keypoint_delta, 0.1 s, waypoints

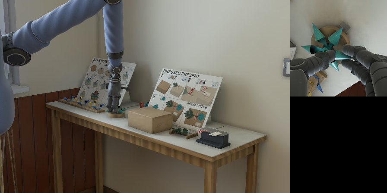R -167 591 2323, -4 94 34, -26 32 -91, 11, tips 0 -17 176, 15 16 178, -15 17 178. Base. Camera 645, 0 22 98, 100 -1 0

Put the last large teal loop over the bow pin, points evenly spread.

R499499498502498505498503493t500495500i500504500m500504500 B500500500
